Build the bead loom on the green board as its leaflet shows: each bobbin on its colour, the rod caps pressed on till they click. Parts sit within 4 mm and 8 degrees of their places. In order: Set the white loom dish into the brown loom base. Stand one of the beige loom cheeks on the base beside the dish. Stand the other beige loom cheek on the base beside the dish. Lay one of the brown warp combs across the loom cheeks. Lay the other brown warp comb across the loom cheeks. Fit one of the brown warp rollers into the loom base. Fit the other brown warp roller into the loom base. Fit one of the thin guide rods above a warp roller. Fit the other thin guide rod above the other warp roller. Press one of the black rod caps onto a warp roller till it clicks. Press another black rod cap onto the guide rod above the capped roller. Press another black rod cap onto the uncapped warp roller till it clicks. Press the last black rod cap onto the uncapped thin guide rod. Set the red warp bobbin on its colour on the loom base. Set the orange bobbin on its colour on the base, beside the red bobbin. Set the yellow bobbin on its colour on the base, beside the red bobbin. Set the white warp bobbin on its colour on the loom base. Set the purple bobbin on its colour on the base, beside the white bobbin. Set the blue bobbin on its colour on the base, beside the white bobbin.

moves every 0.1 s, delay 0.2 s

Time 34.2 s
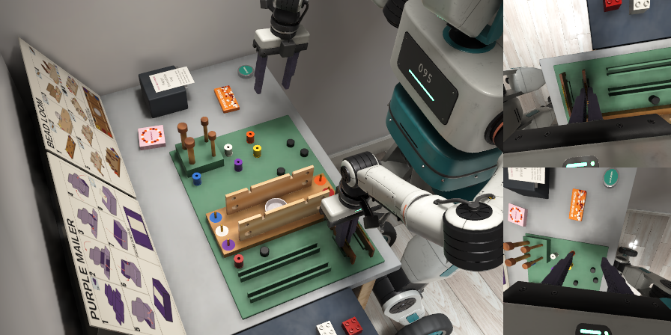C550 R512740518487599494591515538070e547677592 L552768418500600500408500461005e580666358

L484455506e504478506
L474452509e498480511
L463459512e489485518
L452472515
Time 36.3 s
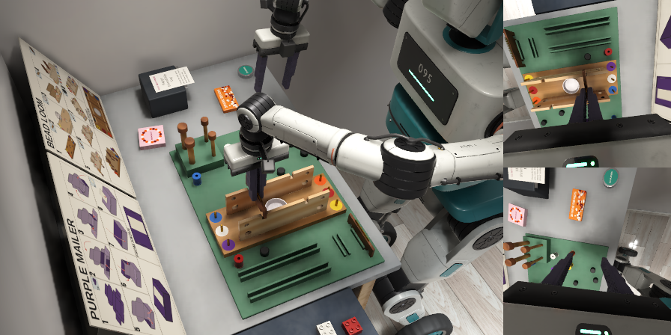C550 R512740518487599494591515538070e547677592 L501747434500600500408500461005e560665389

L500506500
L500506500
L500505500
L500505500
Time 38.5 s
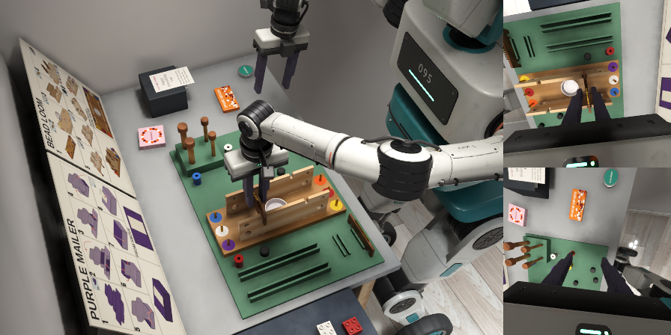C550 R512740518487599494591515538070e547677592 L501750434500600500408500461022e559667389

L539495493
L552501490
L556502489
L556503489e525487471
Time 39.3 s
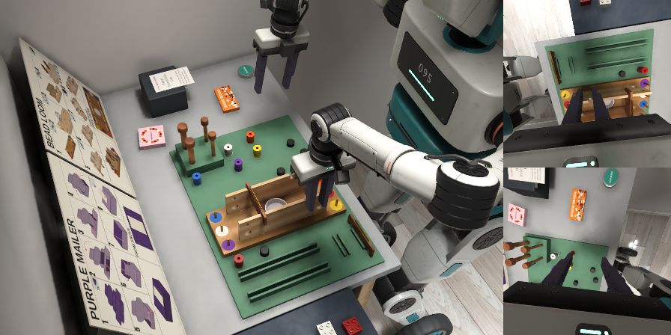C550 R512740518487599494591515538070e547677592 L538747427499600500408499461022e575655368

L546524491
L535527494
L520524497
L509517499500500499500
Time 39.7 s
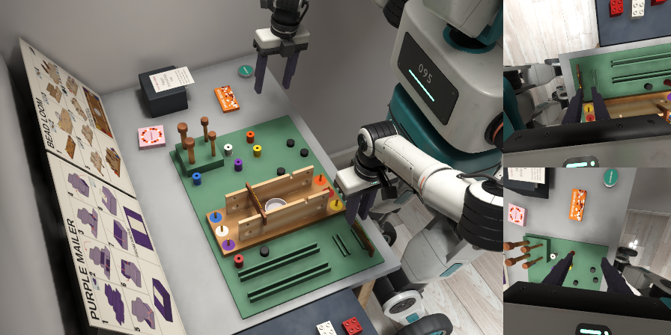C550 R512740518487599494591515538070e547677592 L560755423499600500408499461022e584655359

hold
hold
hold
hold
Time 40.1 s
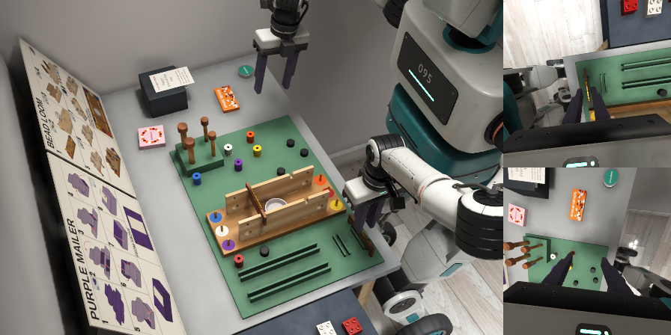C550 R512740518487599494591515538070e547677592 L564760423500600500408500461022e583659358

L500506499e498500501
L500513499
L500517499
L499518500
L500516500
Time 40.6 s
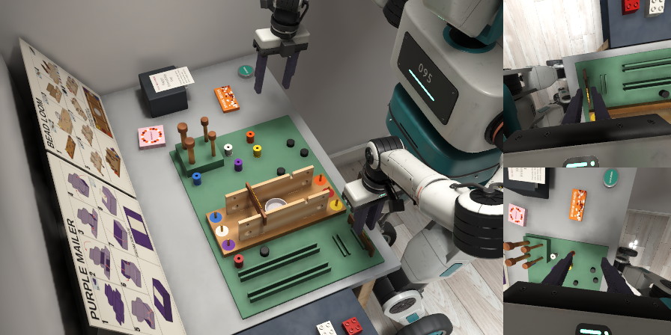C550 R512740518487599494591515538070e547677592 L564763422500600500408500461022e582660359

L500511500500500500500
L500505500
hold
hold
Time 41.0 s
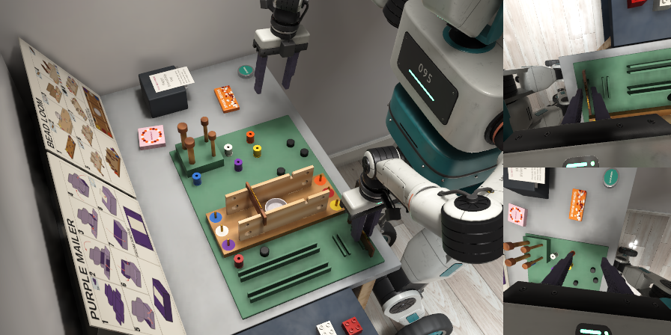C550 R512740518487599494591515538070e547677592 L563770422500600500408500461022e579664360

L500500500500500500478
hold
hold
hold
hold
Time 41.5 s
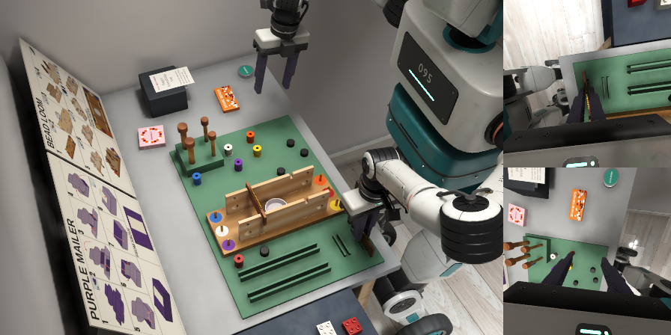C550 R512740518487599494591515538070e547677592 L563770422500600500408500461006e579664360

hold
L500495500
L500488500
L498478501
L496469503e509480501
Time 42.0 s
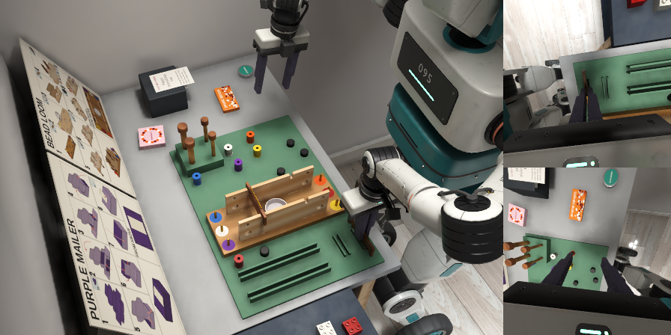C550 R512740518487599494591515538070e547677592 L563769422500600500408500461005e580664360

L492461505e509475504
L486455509
L477457514
L466466520
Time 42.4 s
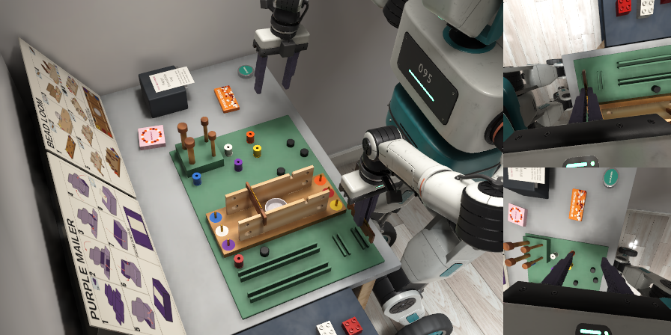C550 R512740518487599494591515538070e547677592 L561754424500600500408500461005e583656360

L458479525
L454491528
L454499528
L455503527
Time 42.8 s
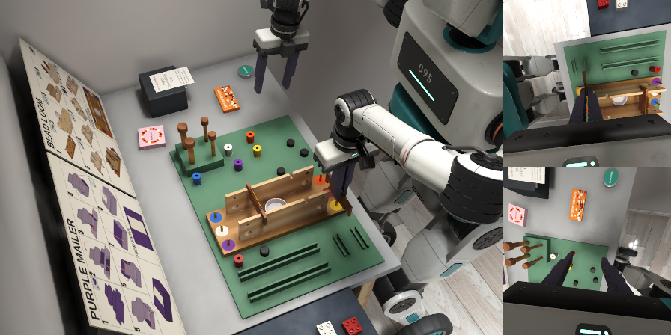C550 R512740518487599494591515538070e547677592 L545741433501600500408501461005e579650368

L464508522500501502500e479507530
L478514513
L490513505
hold
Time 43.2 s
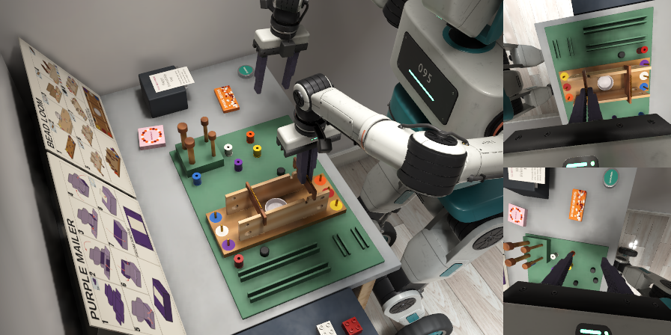C550 R512741518487599494591515538070e547676592 L528743444501600499408501462005e567654382

hold
hold
L499501500
L499503500500499500500
L499504500
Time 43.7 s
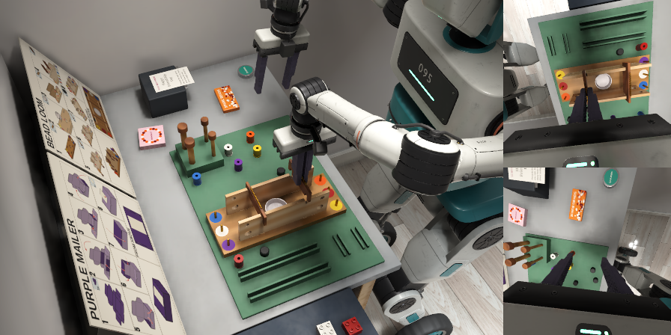C550 R512740518487599494591515538070e547677592 L527745445500600500408500462005e565656384

L499505500
L500506500
L500506500
L500505500
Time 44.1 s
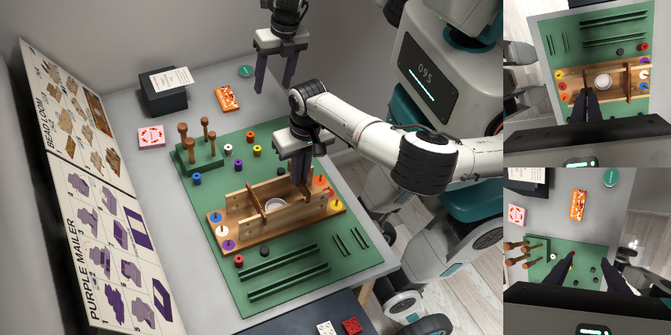C550 R512740518487599494591515538070e547677592 L526747445500600500408500461005e565656384

L500505500
L500505500
L500505500
L500505500
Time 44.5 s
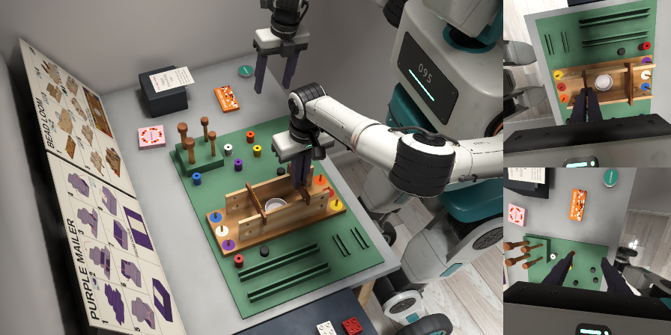C550 R512740518487599494591515538070e547677592 L526749445500600500408500461005e564658384

L500506500
L500506500
L500505500
L500505500
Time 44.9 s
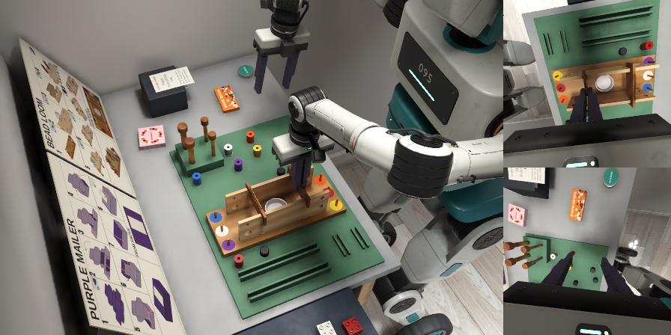C550 R512740518487599494591515538070e547677592 L527752445500600500408500461005e563659385

hold
hold
hold
R500500500500500500467 L500500499500500500517
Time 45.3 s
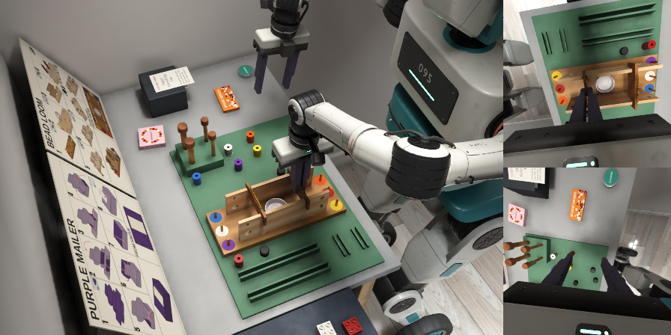C550 R512740518487599494591515538070e547677592 L527754445500600500408500461005e563660385

hold
hold
hold
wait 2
L500496501
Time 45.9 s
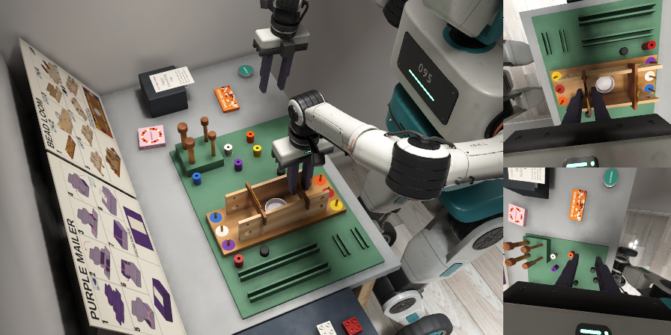C550 R512740518487599494591515538037e547677592 L526754444500600500408500461022e563660384

L500489501
L499482497
L499479492499500501500
R497500499501499501500 L497481480499500502500
